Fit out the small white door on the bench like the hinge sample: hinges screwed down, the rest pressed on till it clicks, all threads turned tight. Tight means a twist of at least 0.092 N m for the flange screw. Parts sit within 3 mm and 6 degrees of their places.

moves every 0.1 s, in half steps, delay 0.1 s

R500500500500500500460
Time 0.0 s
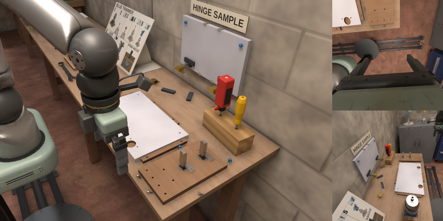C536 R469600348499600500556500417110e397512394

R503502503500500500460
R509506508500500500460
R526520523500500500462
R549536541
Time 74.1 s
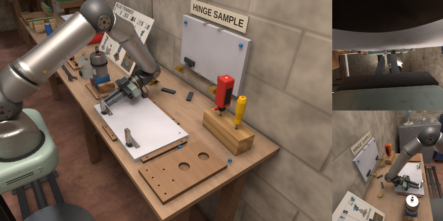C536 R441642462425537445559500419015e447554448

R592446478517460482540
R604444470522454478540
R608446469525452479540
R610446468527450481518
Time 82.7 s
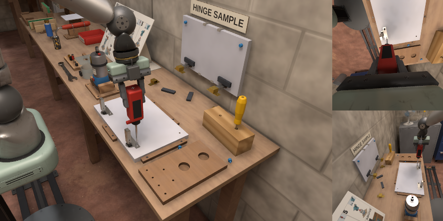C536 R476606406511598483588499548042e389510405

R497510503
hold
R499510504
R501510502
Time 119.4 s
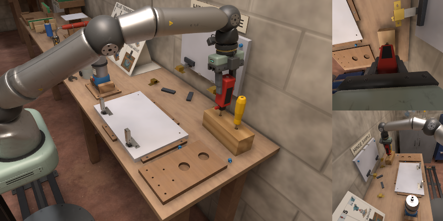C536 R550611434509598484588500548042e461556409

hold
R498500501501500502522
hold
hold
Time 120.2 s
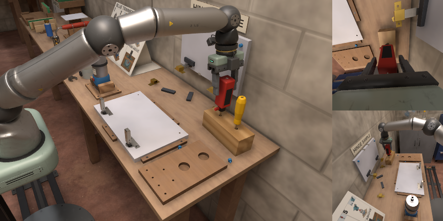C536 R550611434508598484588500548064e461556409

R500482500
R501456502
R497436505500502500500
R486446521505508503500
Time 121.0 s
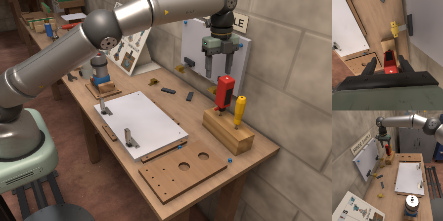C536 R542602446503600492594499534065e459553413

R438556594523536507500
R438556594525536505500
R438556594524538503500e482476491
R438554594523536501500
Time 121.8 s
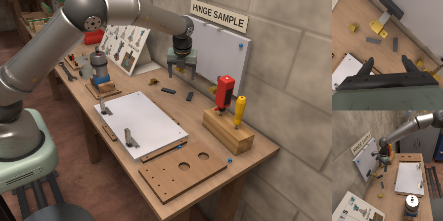C536 R515627487506596526598500479081e450541413

R442556588521534493500
R455558567516528493500
R469556546511520494500
R485542526506510498500
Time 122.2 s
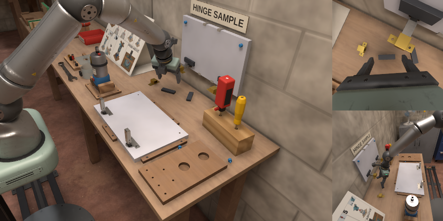C536 R503640504518592536590500457081e445538422

R494524508
R500510500502500499500
hold
hold
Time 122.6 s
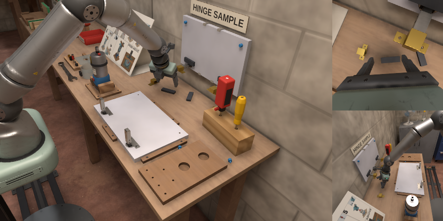C536 R502645506519591538589500454081e445540426

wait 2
R501502497
R505508496
R507522496500498500500
R509534495
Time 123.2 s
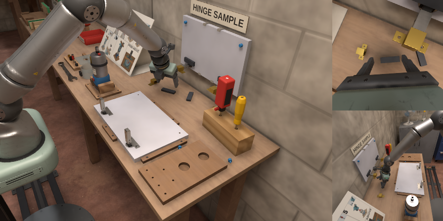C536 R502646506519591538589500455081e446540425

R507534496
R501528497
R500518500
hold
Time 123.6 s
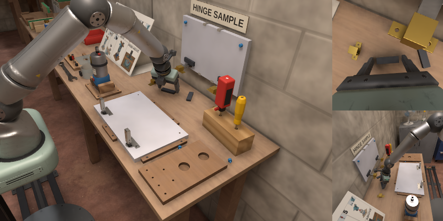C536 R504653505519591538589500455081e449544426

hold
R500500500
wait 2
R500500500498498501460
R500500500498498501460
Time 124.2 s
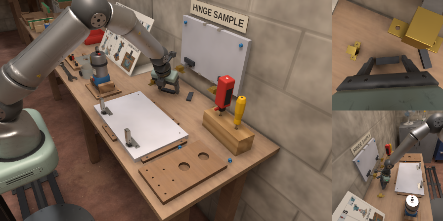C536 R504653505519591538589500455081e449544427

R500500500500500500460
R500500500500500500490
R500500500500500500490
R500500500500500500490
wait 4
R500496500
R500490500
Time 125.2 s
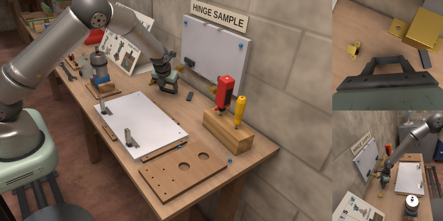C536 R504653505518591538590500456066e449544427

R497472499500498500500
R492458494500490500500
R475460481500470500500
R458472467500450500500
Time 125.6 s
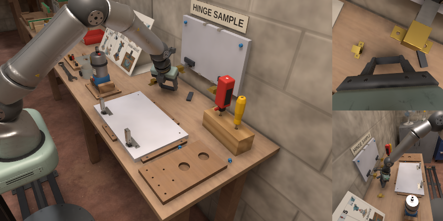C536 R503648505517591538591500459066e448542424

R447482459502436499500
R439490455501426502500e530524404
R436494451501422502500e530532412
R435494450500422500500e522532426
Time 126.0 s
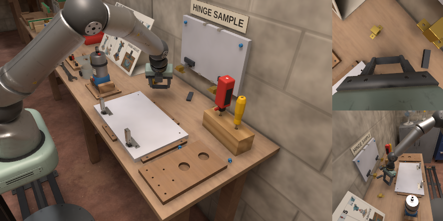C536 R492643496499591542600500504066e452543406

R433494450500422500500e517530442
R436496451501422502500
R434496452501422502500
R433496450500422500500
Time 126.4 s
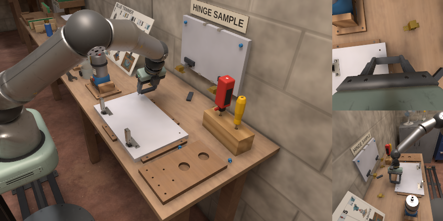C536 R478642485476591534581499559066e456549392

R435494450498422501500
R436494451498422501500
R436496451500422500500
R433496450500422500500
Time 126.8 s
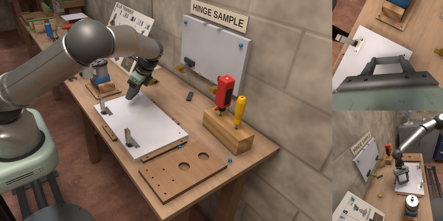C536 R463641474461591514534500594066e457552388

R434494452498424501500
R436494451498424501500e502502499
R441496454500428500500
R449498460501438502500
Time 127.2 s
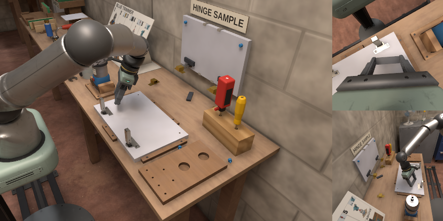C536 R449639463460591489475500597066e457552387

R464504474498458501500
R481508487498480501500
R494508496500492500500
hold
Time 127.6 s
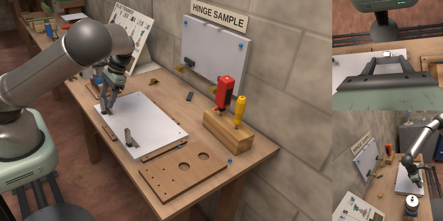C536 R441640457465591476444500583066e457552388

R497502499
hold
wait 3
R500504500
R500506500499502503500
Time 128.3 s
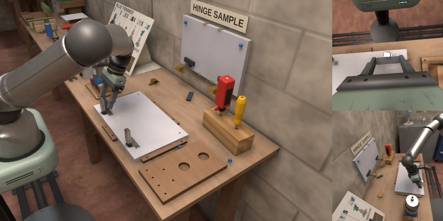C536 R441640457466591476443500582066e457552387

R500516500501506502500
R503526501500506500500
R503530501
R503528501
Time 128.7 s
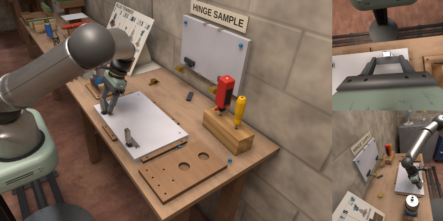C536 R441645457464590477446500584066e458554388

R500520500
R500514500
R500508500
hold
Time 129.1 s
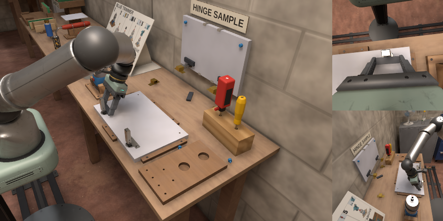C536 R441648457464591477446500584066e460556389

hold
R500506500
R500508500
R500512500
R500516500
R500518500
R500522500
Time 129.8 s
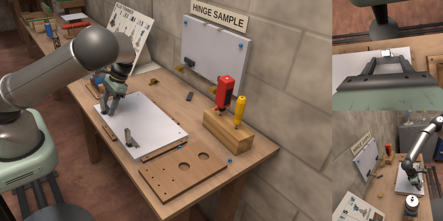C536 R441649457464590476446501584066e460556390

hold
R500522500
hold
hold
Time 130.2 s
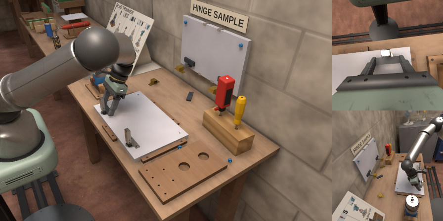C536 R441649457464590476446501584066e460557390

hold
R500518500
R500514500
R500508500
R500504500
R500500500
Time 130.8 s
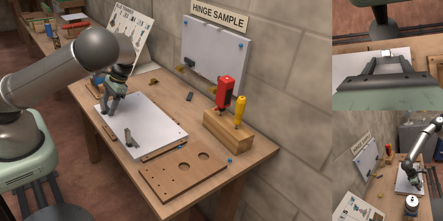C536 R441649457464590477446500584066e460557390

R500498500
hold
hold
R500500500
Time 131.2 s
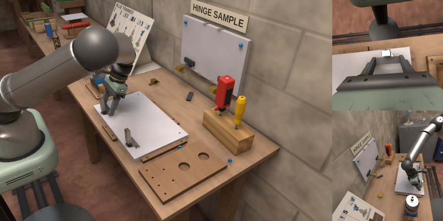C536 R441649457464590477446500584066e460556389

hold
hold
R500500500
R500496500
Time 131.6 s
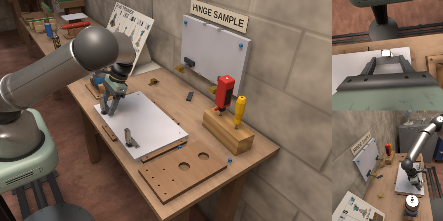C536 R441648457464590477446500584066e460556389

R500484500
R500472500
R497464499500498500500
R497464499500494500500e491488490
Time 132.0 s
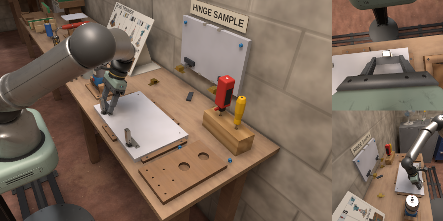C536 R441644457464591477446500584066e458554388

R497478499
R498496501
hold
R499504498
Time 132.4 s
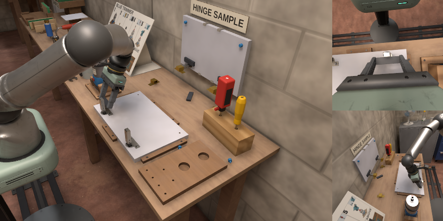C536 R441640457465591476444500583066e457552387

hold
hold
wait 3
R500502500499500503500
R500506500497500505500
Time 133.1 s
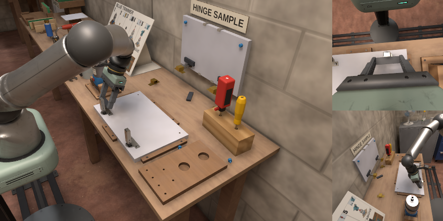C536 R441640457465591476444500583066e457552387

R503512501494500508500
R503516503494502513500
R503522501495502510500
R502526499497500505500
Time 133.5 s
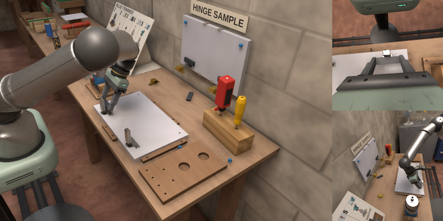C536 R441643457458587473445499583066e460556390

R500524500499500503500
R500518500
R500510500
hold
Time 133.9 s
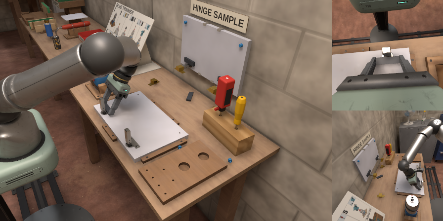C536 R441648457456586472445499583066e462560391

R500502500
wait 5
R501500502
hold
R503502501
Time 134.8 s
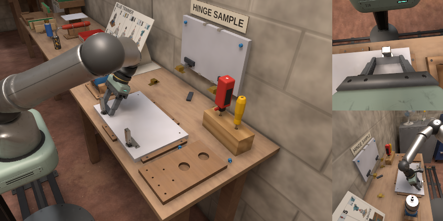C536 R442648457457586472445499583066e462560391

R502504499
hold
R500502500
hold
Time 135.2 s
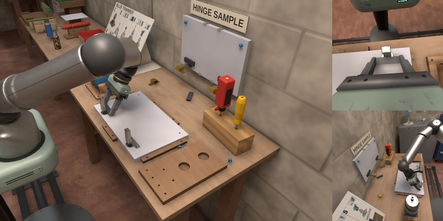C536 R442649457456586472445499583066e463561392

R500502500
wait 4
R500504500
hold
R500508500
R500512500
R500516500
R500520500
R500522500
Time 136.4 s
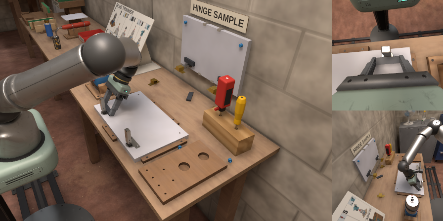C536 R442649457457585471444501583066e463561393

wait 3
R502520499
R502514499
R500510500
R501504502
R501500502
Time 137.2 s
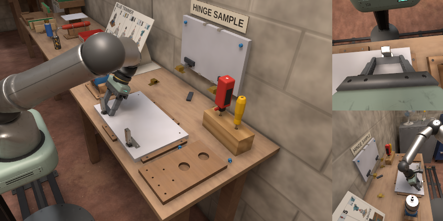C536 R442649457457585471445500583066e463561393

R500498500
R500496500
hold
R500500500
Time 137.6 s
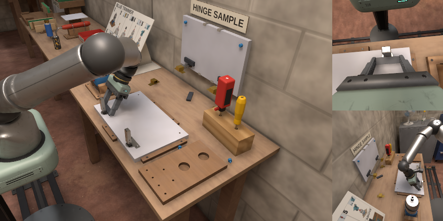C536 R442649457456586472445499583066e462560392

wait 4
R500502500
R500504500
hold
R500502500500500500510
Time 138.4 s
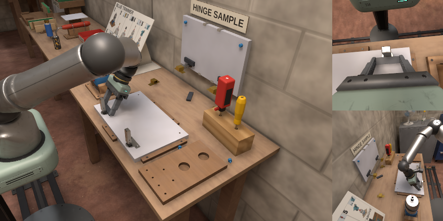C536 R442649457456586472445499583066e463560392

R500502500500500500509
hold
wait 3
R500498500
R500496500502500499500
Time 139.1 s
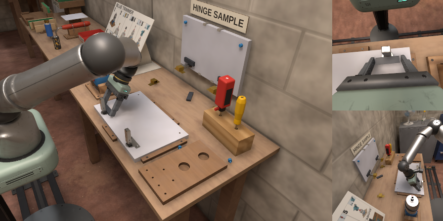C536 R442649457457586472445499583075e463560392

R500490500504500494500
R503486501508500487500
R503490501518500471500
R504494501528500457500e450440457
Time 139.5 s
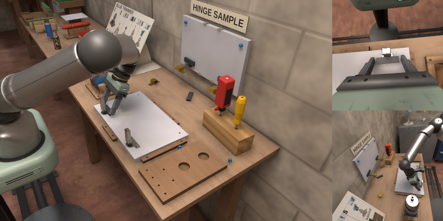C536 R442647458461588475445499583075e461557390

R504498501531500452500
R505500503528500455500
R501500504520500470500
R501500502512500486460
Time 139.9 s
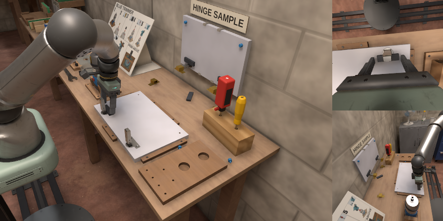C536 R443646458493600495444500583075e448543382

R502500499504500494460
R500500500499500498460
R500500500500500500465
R500500500
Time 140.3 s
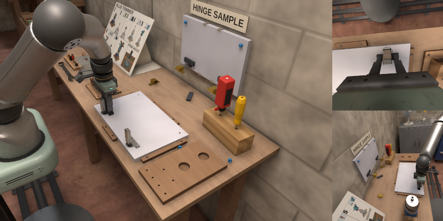C536 R443646458500600500444500583034e445540381

hold
hold
hold
R500502500
R500504500
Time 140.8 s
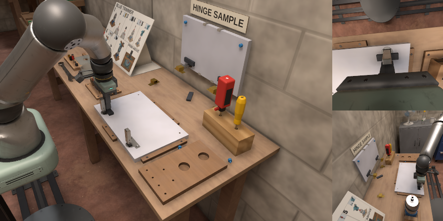C536 R443646458500600500444500583000e445540381

R500506500
R500508500
R500508500
hold
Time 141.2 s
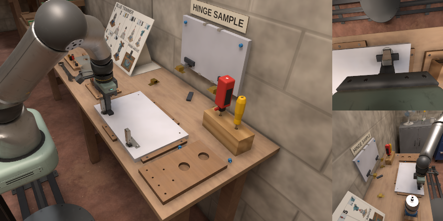C536 R443647458500600500444500583000e446541381

R500504500
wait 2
R500506500
R500508500
R500514500
R500520500
R500526500
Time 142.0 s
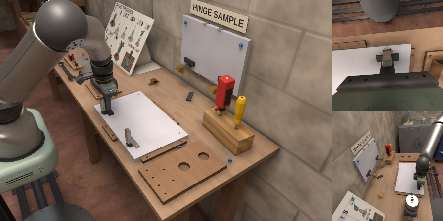C536 R443648458500600500444500583000e446541382

R500532500
R500534500
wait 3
R500530500
R500520500e513514502
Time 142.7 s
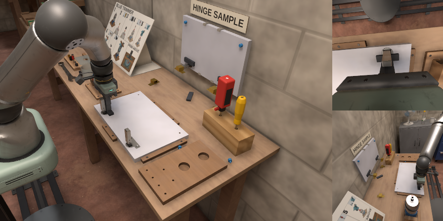C536 R443648458500600500444500583000e446540382

R500510500
R500500500
R500492500
R500488500
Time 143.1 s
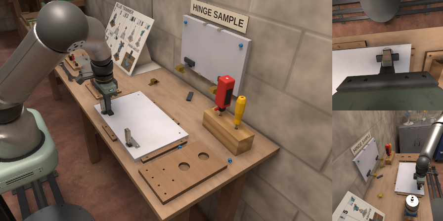C536 R443648458500600500444500583000e446541381

R500492500500500500540
R500498500500500500540
R500500500500500500540
R500500500500500500538
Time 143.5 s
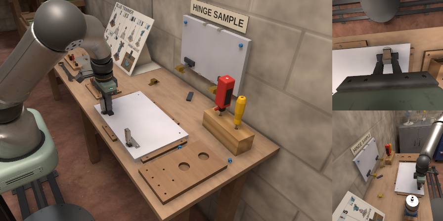C536 R443646458500600500444500583037e446540381

hold
hold
hold
R500500500497500503500
